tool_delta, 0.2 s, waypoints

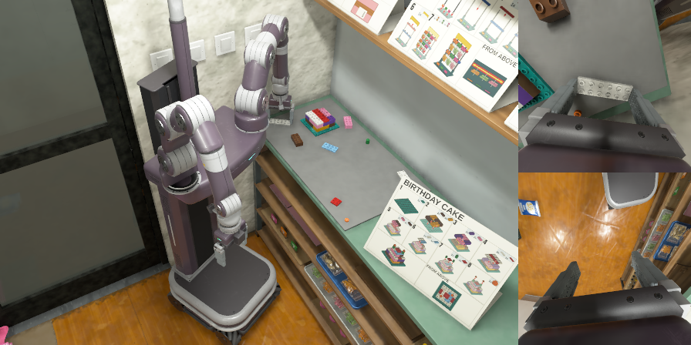R -106 1265 929, 0 100 0, 61 0 79, 94. L 71 1384 1740, 0 100 0, -99 0 17, 94. Base. Camera 2231, -1 70 71, 100 2 0

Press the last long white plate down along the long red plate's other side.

R500500500 L501500502500500500498 B500500500
